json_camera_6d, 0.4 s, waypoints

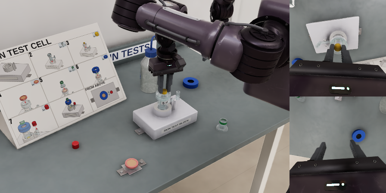R 271 -141 1418, -3 83 56, -81 -35 47, 67. L 70 -28 1282, -3 83 55, -92 19 -33, 20. Base. Camera 844, 3 -83 -56
{"right": {"position": [0.271, -0.141, 1.418], "rotation": [-0.588, 0.435, -0.682, -0.808, -0.351, 0.473], "gripper": 0.067}, "left": {"position": [0.070, -0.028, 1.282], "rotation": [0.383, 0.521, -0.763, -0.923, 0.189, -0.334], "gripper": 0.020}, "base": [0.000, 0.000, 0.000]}

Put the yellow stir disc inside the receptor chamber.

{"right": {"position": [0.272, -0.141, 1.418], "rotation": [-0.588, 0.435, -0.682, -0.808, -0.351, 0.473], "gripper": 0.067}, "left": {"position": [0.069, -0.025, 1.284], "rotation": [0.380, 0.523, -0.763, -0.924, 0.188, -0.332], "gripper": 0.018}, "base": [0.000, 0.000, 0.000]}
